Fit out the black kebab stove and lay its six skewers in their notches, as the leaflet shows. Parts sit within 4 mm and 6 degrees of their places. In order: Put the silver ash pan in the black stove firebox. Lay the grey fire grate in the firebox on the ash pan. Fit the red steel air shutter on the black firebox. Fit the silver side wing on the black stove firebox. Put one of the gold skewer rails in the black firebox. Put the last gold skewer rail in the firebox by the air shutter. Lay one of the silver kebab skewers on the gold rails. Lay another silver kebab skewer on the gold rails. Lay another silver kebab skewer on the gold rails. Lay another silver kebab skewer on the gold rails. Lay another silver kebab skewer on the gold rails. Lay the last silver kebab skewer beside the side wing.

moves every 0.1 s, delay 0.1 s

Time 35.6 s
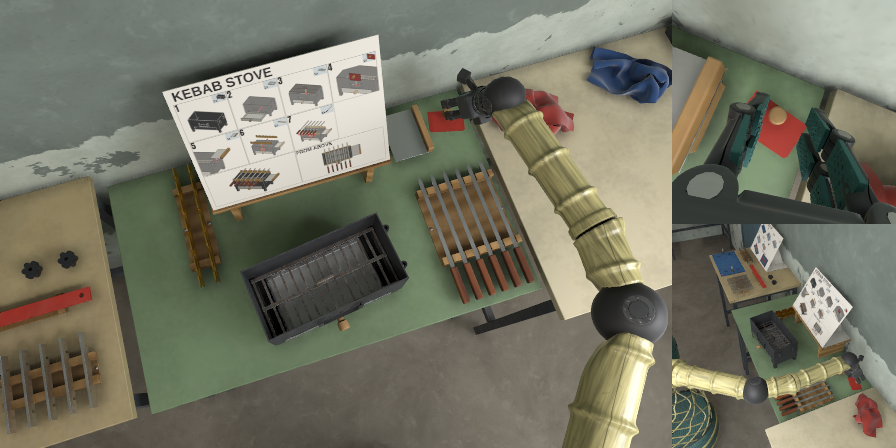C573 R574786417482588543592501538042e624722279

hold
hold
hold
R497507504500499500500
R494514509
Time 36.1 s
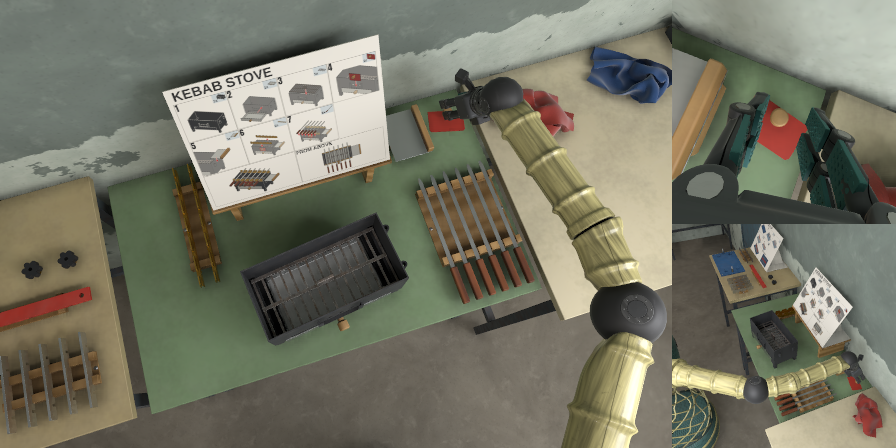C573 R573786417482588543593500538042e624722279

R493520511
R494519510
R495516508
R495512507
R498507504
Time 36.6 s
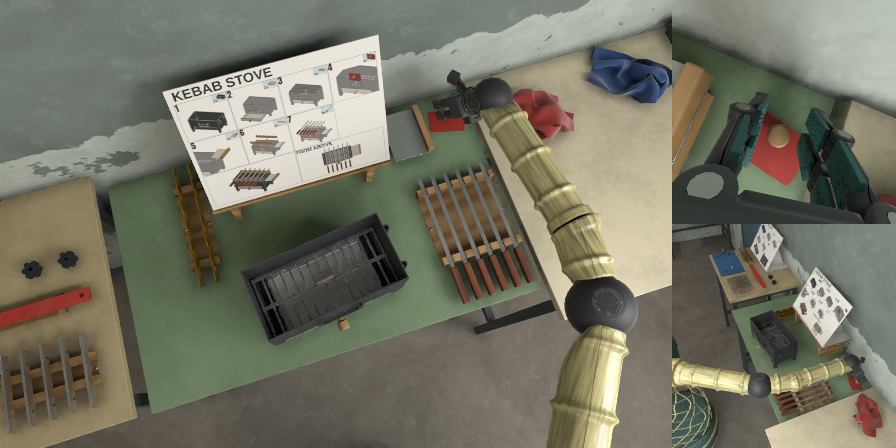C573 R570796422481588543592501539042e614728283

R499501501
hold
R498499499
R498499499500499499500
hold
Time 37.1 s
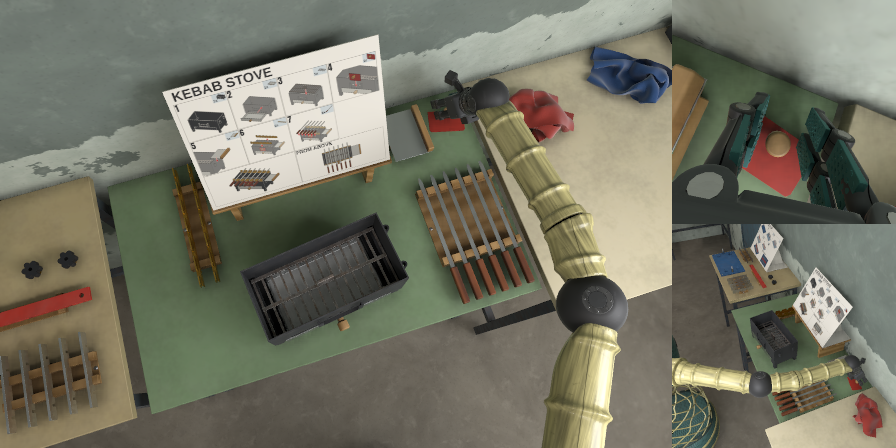C573 R569798424482588543592500539042e612730284

R501499499500500500460
R501499499500500500460
R500499500500500500461
hold
hold
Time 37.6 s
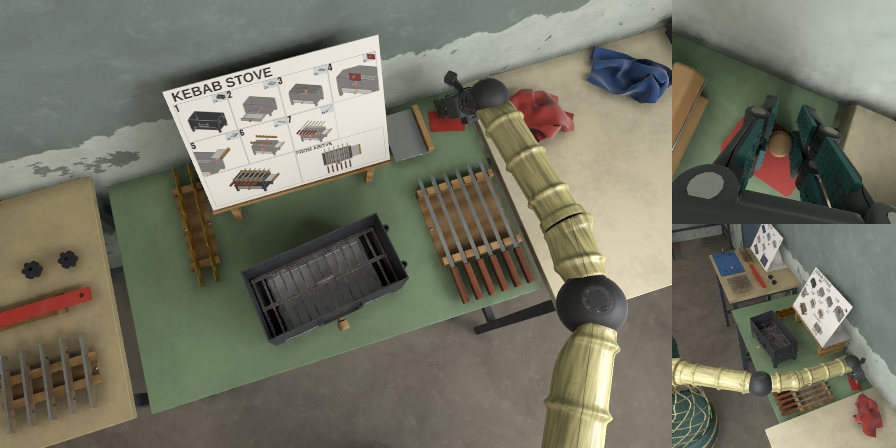C573 R570798424482589543592500539023e612730284

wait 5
R499498499
hold
hold
R499487499
R500476499501500500500
R506468497505499501500
R511466494510498502500
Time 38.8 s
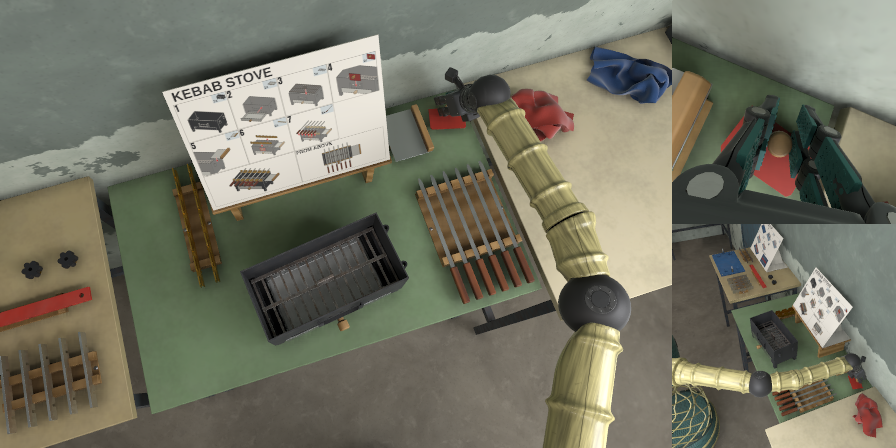C573 R570793424482588543592500539023e613727283

R514461490514497503500
R510458485517496503500
R504455480518495503500
R498454475518495504500e550494470
R494455472518495504500e545499471
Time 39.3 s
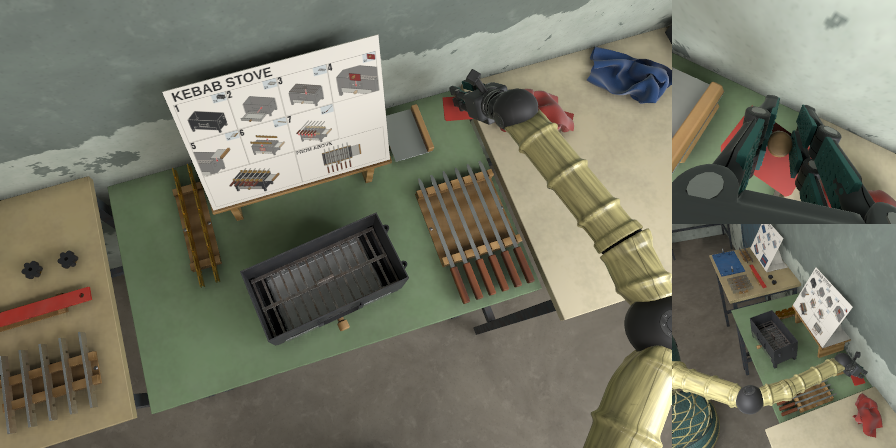C573 R575772418475572565590492543023e639719271

R489457470517496503500
R483458468516496503500
R479459468516496503500
R476461467515496503500
R474463467514496503500
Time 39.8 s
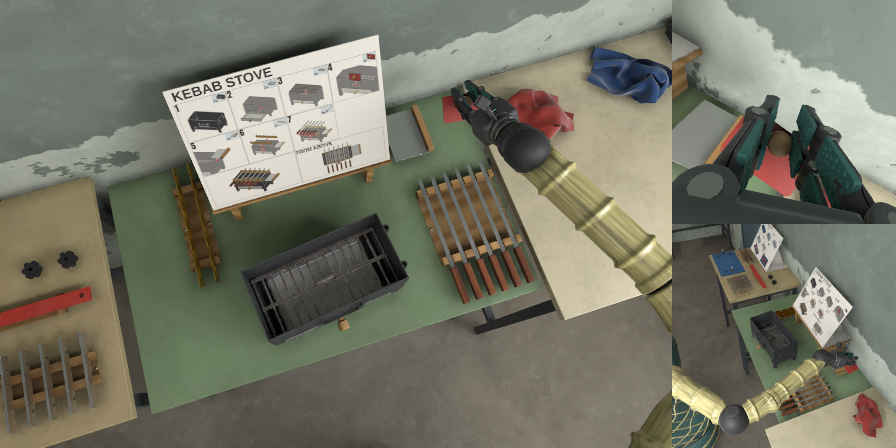C573 R568748401467547582587482546023e659718257

R473465466514496502500
R472466466513497502500
R471467465513497502500
R470468465513497502500e506509495
R469469464513497503500
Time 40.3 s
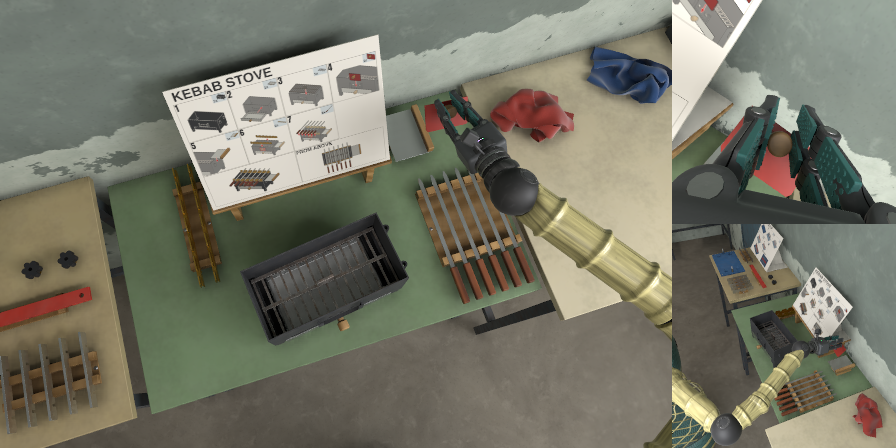C573 R554728382460523589585474545023e666720250

R469471464512497503500
R469471463512497502500
R468473461512497502500
R468475461512497502500
R468477461513497502500
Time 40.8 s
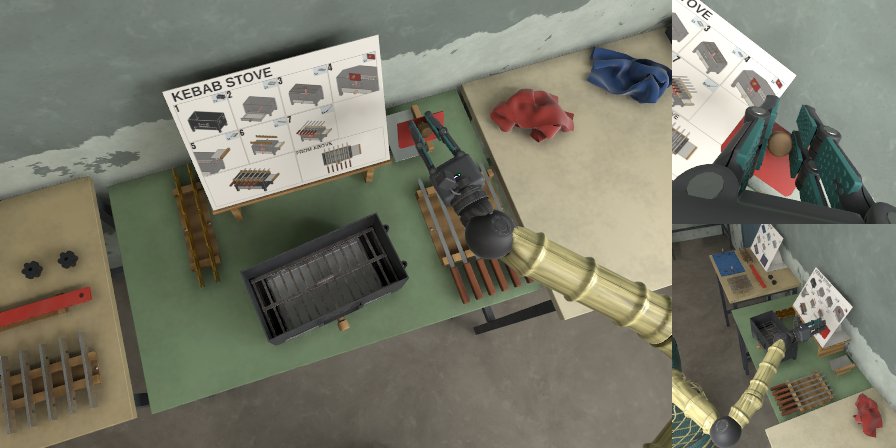C573 R535711359454499589584467543023e666723250

R468480459512497502500
R467482458512497502500e492506509
R467485456512497502500
R468490455512497502500
R470495454512497502500
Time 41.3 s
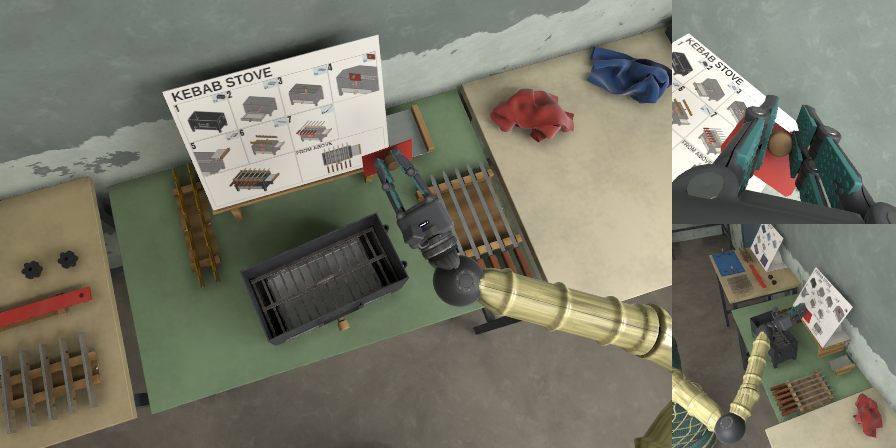C573 R518702336450477584583461539023e661725255

R471500453511498501500
R474508453510498501500
R477516453510498502500
R482524455509498502500
R485531458507498501500
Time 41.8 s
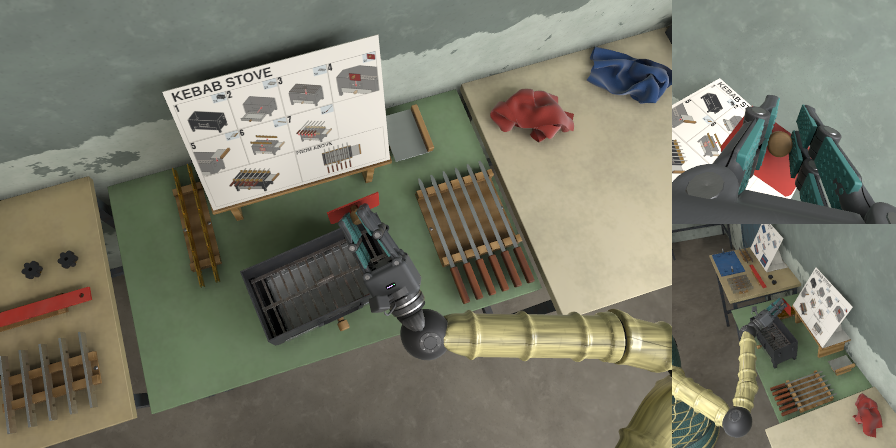C573 R505704313448462576583457535023e655727261

R489536460506498500500
R492540462506499500500e489524507
R495542466505499501500e490526506
R498545469504499501500e491526504
R500547470503500500500e493527503
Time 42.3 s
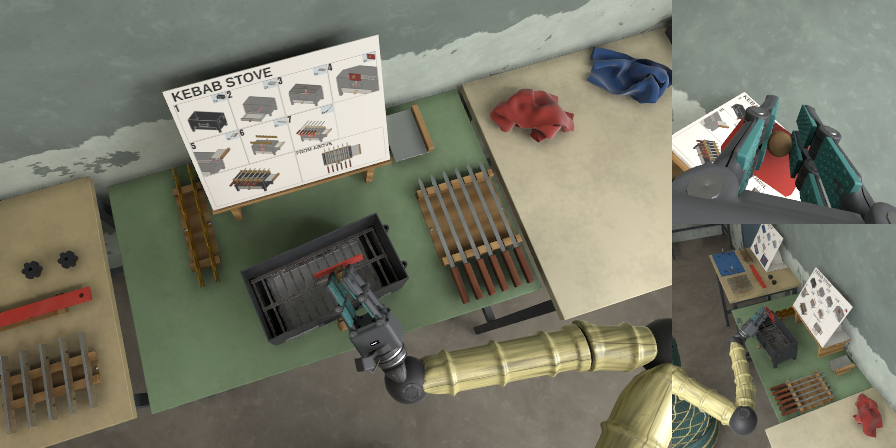C573 R500726289447452569583455532023e649741265

R501549472502500500500
R503548476502500500500
R504545479
R503536484
R502526490
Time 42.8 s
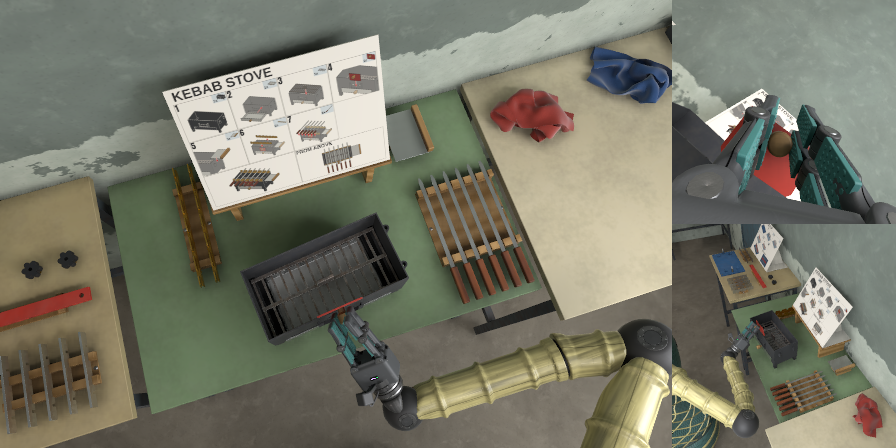C573 R502751275447449568583454531023e646754266

R501514496500500499500
hold
hold
hold
hold
R500500500
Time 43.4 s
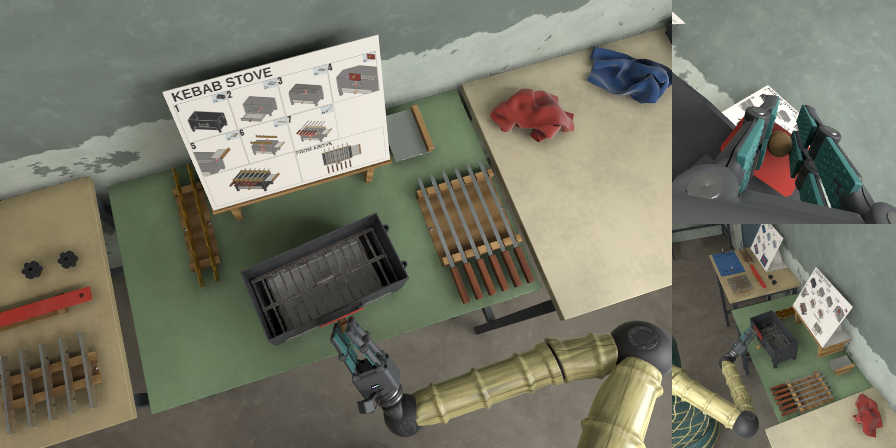C573 R503755273446450568583454531023e646755265

R500501500
R500501500
hold
hold
R496499505500500499500
R492498509499500498500
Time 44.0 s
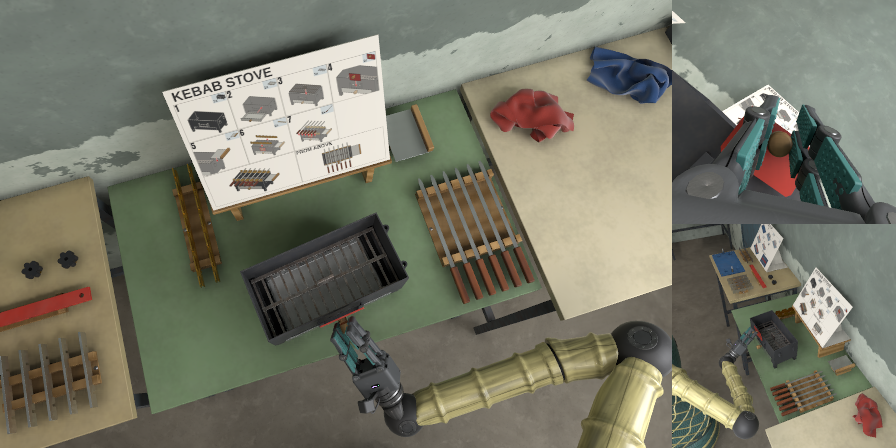C573 R502756274446450568583453531023e646755265

R492501509e497503501
R495505506e497506500
R499508503e497502501
R499509502e498503501
R498509502
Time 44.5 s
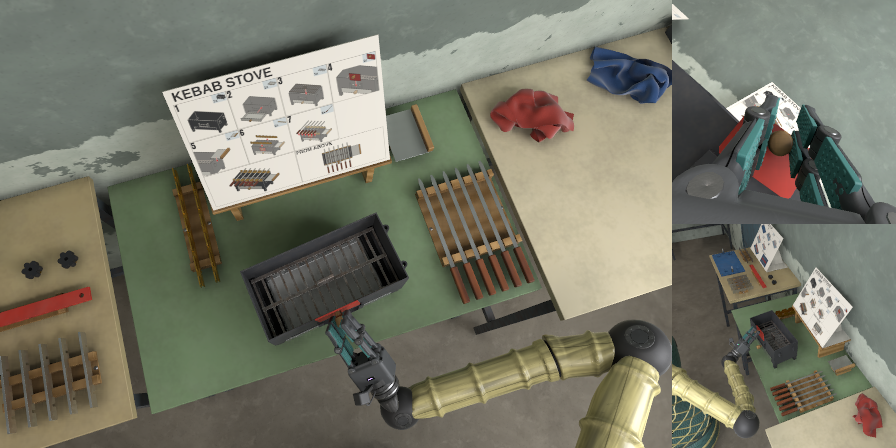C573 R500758277445451568582453532023e645755266

R499508502499501500500
R498508501498500500500
R495508500497499500500
R494509501495499501500
R495511502493498502500
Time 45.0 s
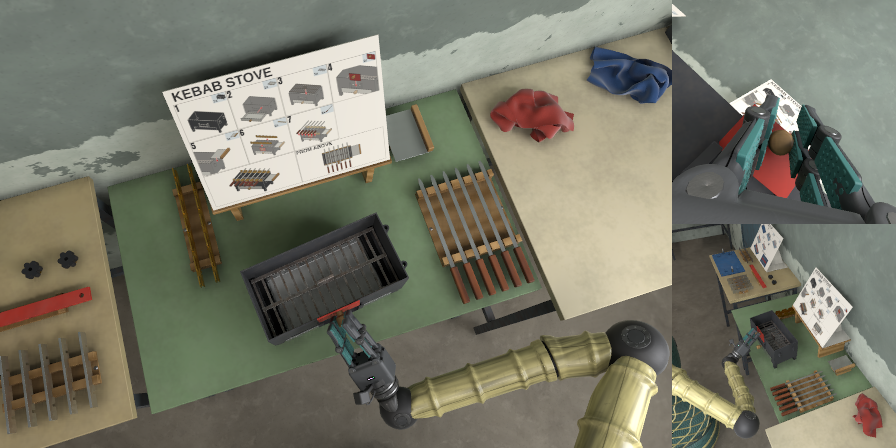C573 R501760277448451570584455532023e644758266

R495514502491498503500
R495516502490498503500
R493518501491497502500
R491518500494497501500
R490518498496497500500
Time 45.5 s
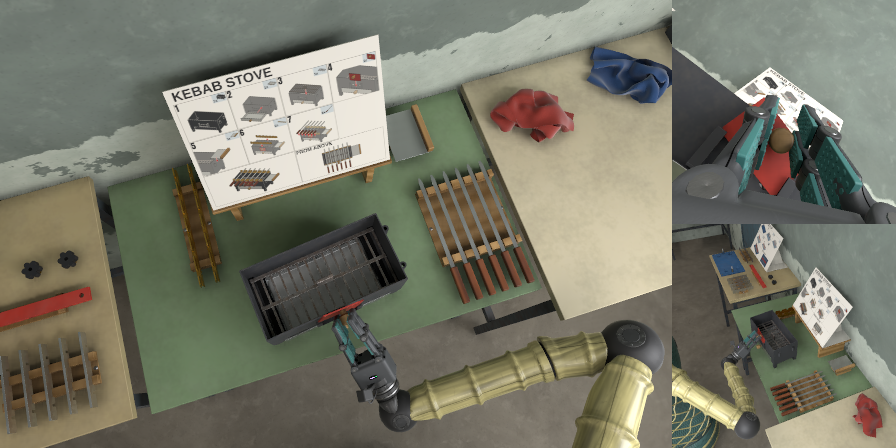C573 R503764279451454574586464535023e643760266

R489522498
R489519497
hold
hold
hold
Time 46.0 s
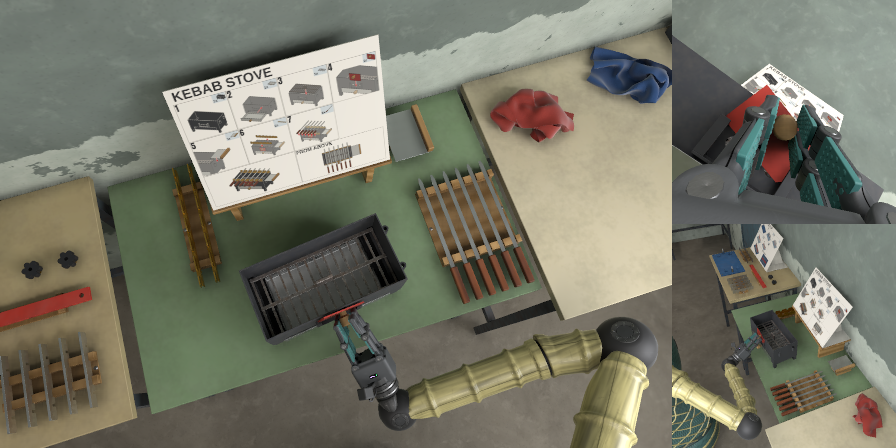C573 R504768279452455575587466536022e640762267

R487500495
R487491495
R488483495
R492479496
R499479500
